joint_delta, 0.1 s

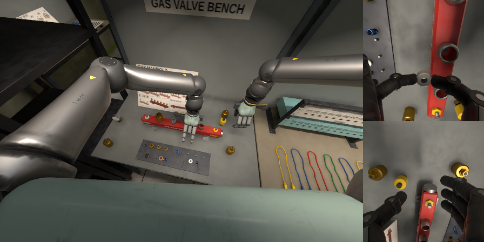R joints 109 44 -131 103 -61 8 -35, 517 -291 178, -1 1 -100, -100 -2 1, 55, tips 0 -37 144, 23 35 146, 0 36 147, -23 36 147. L joints 86 3 -108 84 -72 -2 -21, 488 -39 120, 0 0 -100, 98 -22 0, 19, tips 0 20 129, 23 -90 139, 0 -17 130, -23 -83 143. Torso joints 899. Base. Head 2 57. Camera 126 1 752, 54 2 -84, 4 -100 0

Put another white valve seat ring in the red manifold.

R500501500501500500500501t500499500i500500500m500500500r500500500 L506507495441507520458485t500497499i500499500m500504498r500500500 B500500500
